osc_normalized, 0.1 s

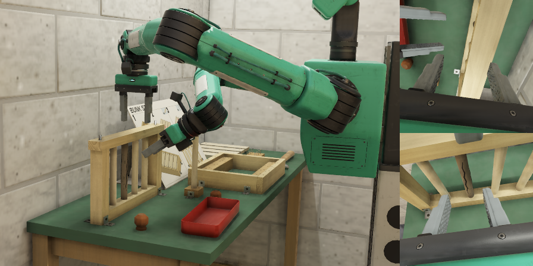R 551 160 180, 81 -9 -59, -11 -99 0, 46. L 607 138 267, -1 0 -100, 99 -12 -1, 62. Camera 68 1591 475, 23 -96 -16, -97 -24 3

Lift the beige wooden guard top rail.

[0.039, -0.002, -0.024, 0.007, -0.033, 0.001, 0.17, 0.037, -0.031, -0.019, 0.000, 0.000, 0.000, -0.13]
